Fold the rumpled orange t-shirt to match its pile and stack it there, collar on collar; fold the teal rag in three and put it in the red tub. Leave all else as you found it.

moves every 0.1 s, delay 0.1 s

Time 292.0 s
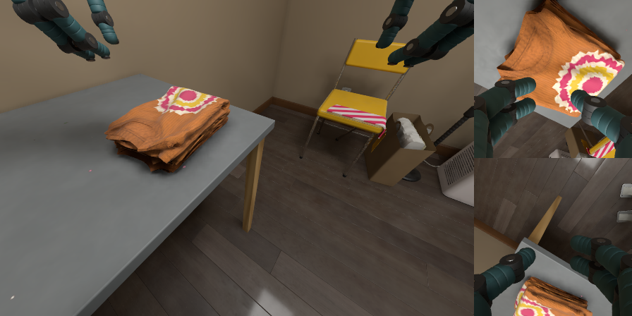C545 R554510314486597518498518402034t500474646i512525646m488525647e622459260 L451510318514598517498483598034t500526646i512475646m488475647e385440263 E500545

hold
hold
hold
B498502504
B496506510
B493510518
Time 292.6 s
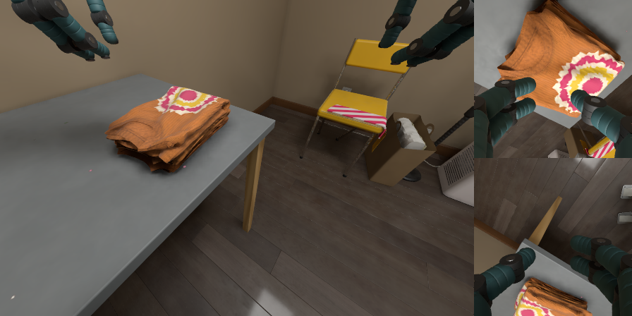C546 R554510314486597518498518402034t500474646i512525646m488525647e622459259 L451510318514598517497483598034t500526646i512475646m488475647e385439262 E500545

B490514525
B487518532
B484521538
B482524544
B480527550
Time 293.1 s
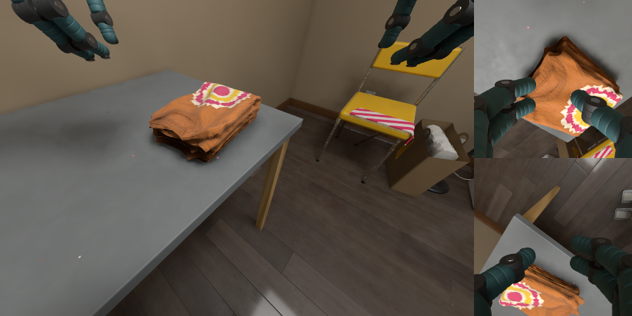C546 R554510314486597518498518402034t500474646i512525646m488525647e622459259 L451510318514598517497483598034t500526646i512475646m488475647e385439262 E500545

B478530555
B476532558
B474534562
B472535564
B472536566
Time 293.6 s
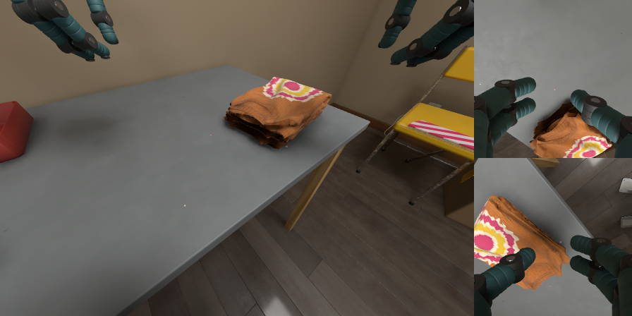C546 R554510314486597518498518402034t500474646i512525646m488525647e619459260 L451510318514598517497483598034t500526646i512475646m488475647e381439258 E500545

B472536567
B472536567
B472536566
B473535564
B473534563
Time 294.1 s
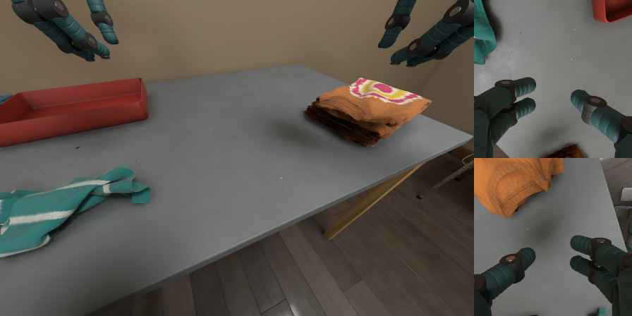C546 R554510314486598518498518402034t500474646i512525646m488525647e623459259 L451510318514597517497483598034t500526646i512475646m488475647e385439262 E500545

B475532560
B477530556
B479528551
B481525545
B484522539
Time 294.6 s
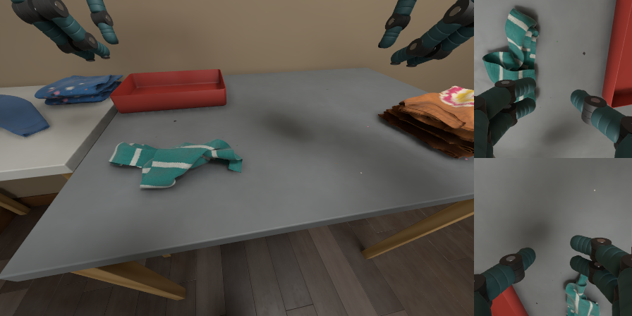C545 R554510314487597518498518402034t500474646i512525646m488525647e623459259 L451510318514597518497483598034t500526646i512475646m488475647e385439263 E500545

R501500500 B487518533
B489514527
B492511520
B495507513
hold
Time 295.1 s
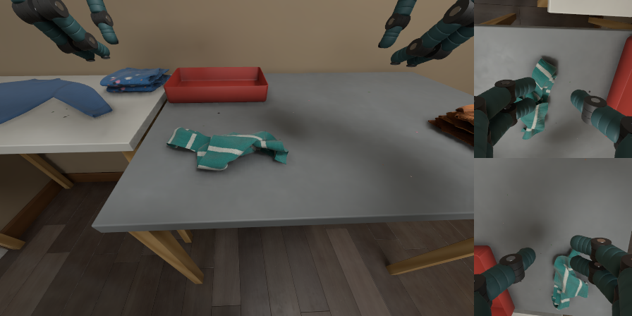C545 R554510314487597518498518402034t500474646i512525646m488525647e623459259 L451510318514597518497483598034t500526646i512475646m488475647e385439263 E500545

hold
hold
hold
hold
R498504499499499503500t500502500i500498500m500498500 L508502502498500499500
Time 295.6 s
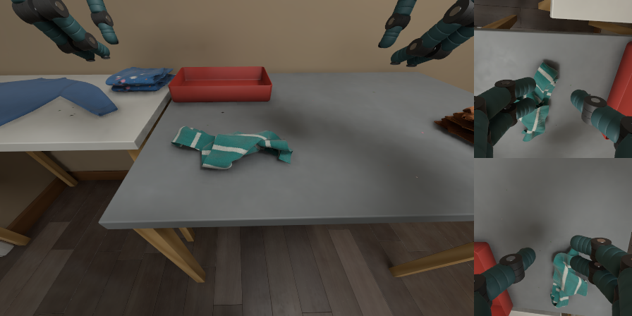C546 R554510314486597518498518402034t500474646i512525646m488525647e622459259 L451510318514598517497483598034t500526646i512475646m488475647e385439263 E500545

R497509498498499507500t500504499m500496499 L519506505495500499500
R496516497497498511500t500502500m500498500 L529510508493500498500
R494520496496497513500 L535512510491500497500
R492523495495497514500m500501500 L537516509490500497500
R490524495496497515500 L536518508490501497500
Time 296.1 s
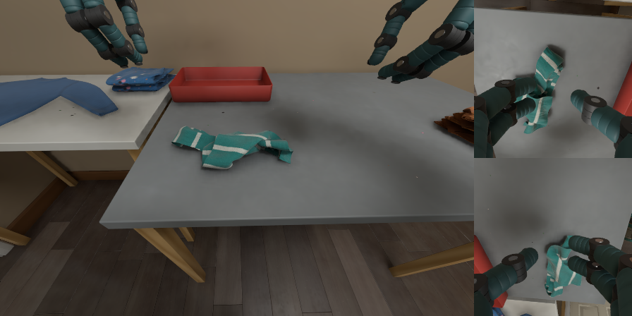C545 R552516312472595513499513401030t500476645i512523646m488522647e625463256 L463514321517598507496493600034t500526646i512475646m488475647e394443272 E500545

R489527495496497515500 L535519507491501497500
R488528495496497515500 L534520506491500497500
R486529495496497514500 L533522505490501498500
R485532495497498513500 L532525505489502499500
R484534495497498512500 L530527504489502499500
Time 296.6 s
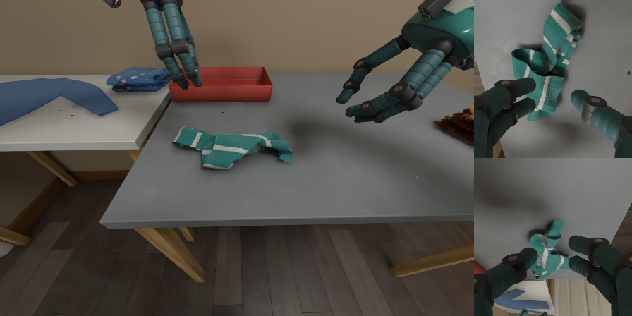C545 R545531309447584503502505400030t500476646i512523646m488523647e626475252 L482525324521597488498512599034t500526646i512475646m488475647e413453284 E500545

R483535495497498511500 L528529503490502499500
R485529496497498509500e492524500 L522524503492502499500
R489522497498499507500e494517500 L516518502494501500500
R494511499 L508509501497500500500
R498504499500500501500
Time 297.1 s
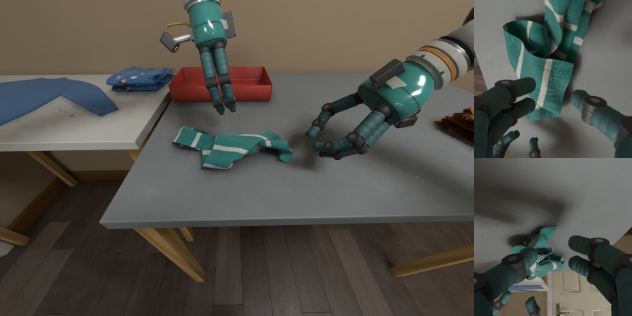C545 R536546307431573497505500400030t500476646i512523646m488523647e623489252 L495538326521593471501530595034t500526646i512475646m488475647e434466288 E500545

hold
hold
L500501500
hold
L500501501
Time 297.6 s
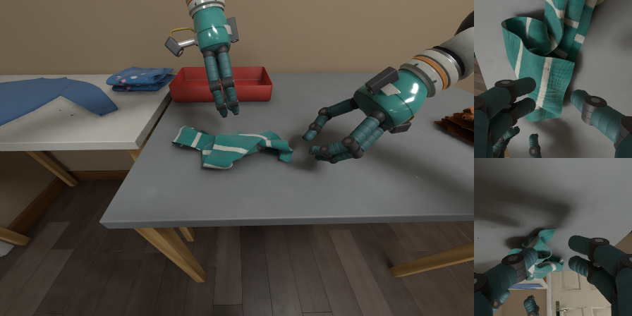C545 R536547307431572497505500400030t500476646i512523646m488523647e623490251 L496539325522593470501530595034t500526646i512475646m488475647e435467289 E500545

R501500500
L501500501
hold
hold
hold
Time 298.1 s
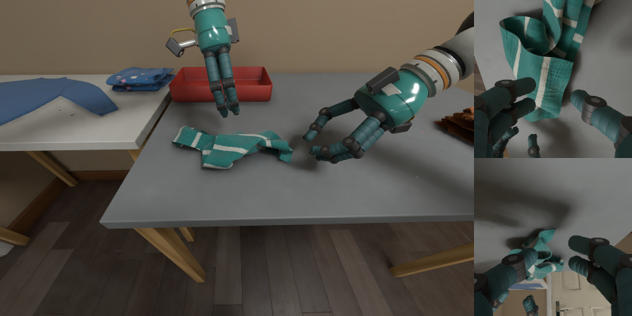C545 R536547307431572497505500400030t500476646i512523646m488523647e623490251 L496539326521593470501530595034t500526646i512475646m488475647e435467289 E500545

R497502502 L495496499502500499500
R493504503 L490492497504500498500
R489506504 L484487496507499497500
R488507504 L480484495508498496500
R489507504499500501500 L478483494508498496500
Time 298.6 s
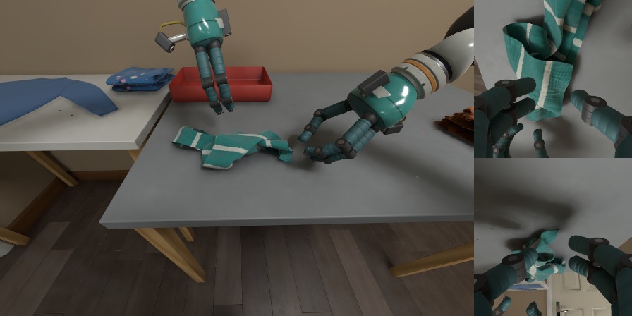C545 R534549308431572497505500400030t500476646i512523646m488523647e621492253 L492536325524594476502524597034t500526646i512475646m488475647e426464288 E500545

R490507503 L478485493508498495500
R491506502500500500500 L477486493508497494500e460485484
R492505501 L476486492508497494500
R492504501 L476486492507497494500
R493505500 L477489492506498493500
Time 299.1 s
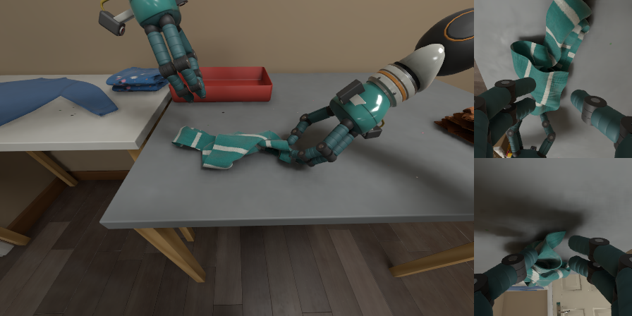C545 R528553309430572496505500400030t500476646i512523646m488523647e616496256 L479527321535593494498507600034t500526646i512475646m488475647e400455277 E500545

R495503501 L481491494506498494500
R497502500 L487493496504499496500
L494496498502499498500
L498499499
R500500500
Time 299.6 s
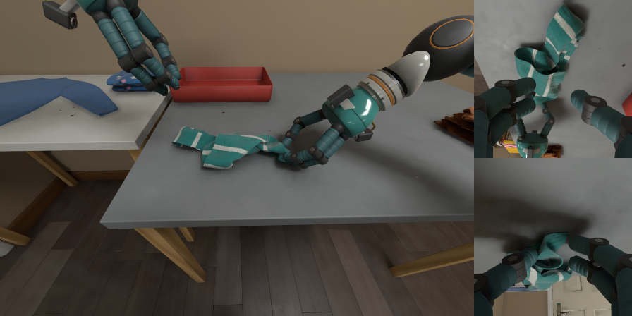C545 R526554310430572496505500400030t500476646i512523646m488523647e615496257 L472523319542591502495500600034t500526646i512475646m488475647e390454271 E500545

hold
hold
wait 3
L501499500
hold
hold
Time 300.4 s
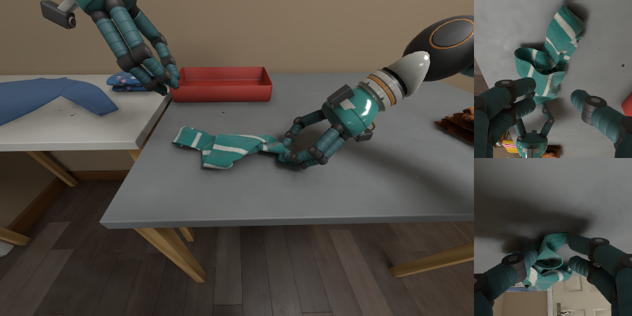C545 R526554310430572496505500400030t500476646i512523646m488523647e615496257 L472523319542591502495500600034t500526646i512475646m488475647e390453271 E500545

hold
Rt500505500i500496500m500495500
R499500500
Rt500505500i500496500m500495500
Rt500505500i500496500m500495500
Rt500505500i500496500m500495500
Rt500505500i500496500m500495500
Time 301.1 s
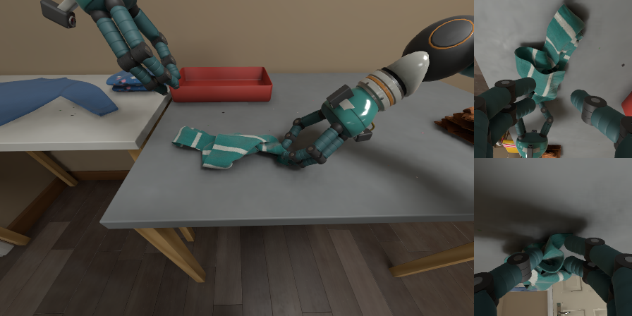C545 R526554310430572496505500400020t500482646i512519646m488518647e615496257 L472523319542591502495500600034t500526646i512475646m488475647e390453271 E500545

Rt500505500i500496500m500495500
Rt500505500i500496500m500495500
Rt500505500i500496500m500495500
Rt500505500i500495500m500495500
Rt500505500i500495500m500495500
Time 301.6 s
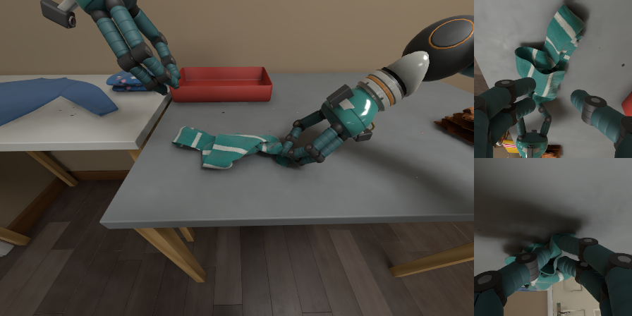C545 R525554310430572496505500400006t500489646i512513646m488511647e615496257 L472523319542591502495500600034t500526646i512475646m488475647e390453271 E500545

Rt500505500i500495500m500495500
Rt500505500i500495500m500494500
Rt500506500i500495500m500494500
Rt500505499i500494500m500494499
Rt500503499i500494500
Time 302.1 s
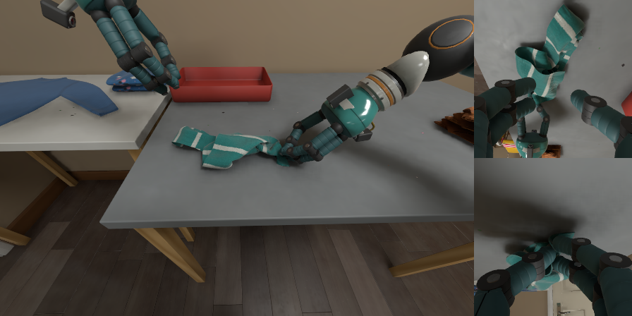C545 R526554310430572496505500400000t500494647i512508647m488506648e615496257 L472523319542591502495500600034t500526646i512475646m488475647e390453271 E500545

Rt500504498i500495499
Rt500517492i500488494m500486494
Rt500528483i500480488m500478488
Rt500536474i500473483m500471482
Rt500534475
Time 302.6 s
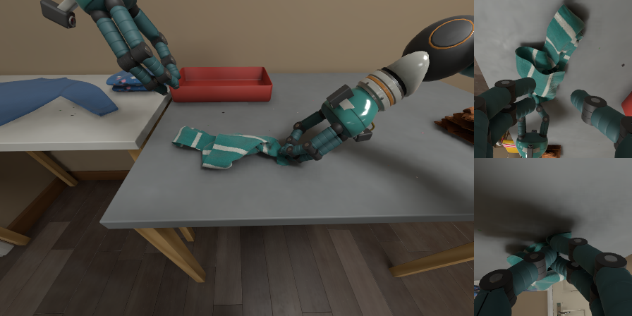C545 R526554310430572496505500400000t500496646i512505647m488503648e615496257 L472523319542591502495500600034t500526646i512475646m488475647e390453271 E500545

R500501499t500533476
R499501499t500519485i500484490m500485490
Rm500487492
hold
Rt500515488m500486491
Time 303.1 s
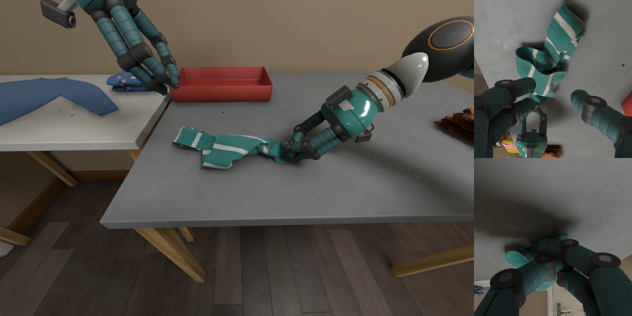C545 R525554309430572496505500400000t500511638i512495642m488491641e615497257 L472523319542591502495500600034t500526646i512475646m488475647e390453271 E500545

R500501500t500515489
hold
hold
hold
hold
Rt500515488
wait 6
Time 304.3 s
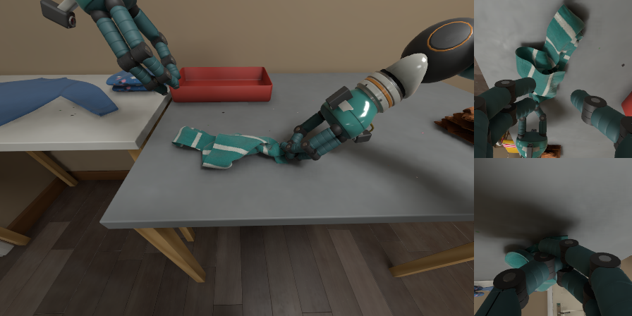C545 R525554309430572496505500400000t500512639i512495642m488491642e615497257 L472523319542591502495500600034t500526646i512475646m488475647e390453271 E500545

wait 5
R501498500t500514489i500486492m500487492
R502497499500500499500t500502497i500498498m500499498
R503496499500500498500t500482504i500519503m500521504
R504495499500500498500t500465506i500530504m500535504
R505494499501500497500t500462508m500533505
R505494498501500497500t500467509i500528506m500529506
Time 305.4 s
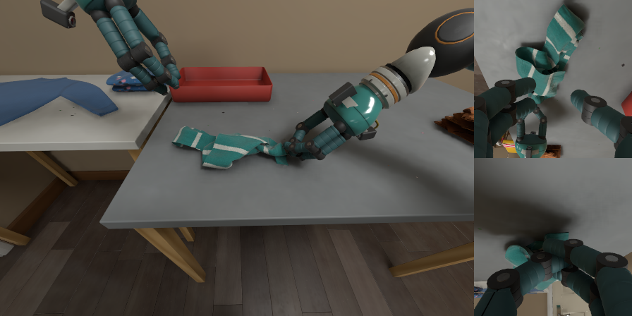C545 R527553309432573496505499400000t500508637i512500641m488498641e616495257 L472523319542591502495500600034t500526646i512475646m488475647e390453271 E500545

R505494498500500498500t500474506m500522504
R505495499500500498500t500490501m500508501
R503496499500500498500t500495500
R502497499
hold
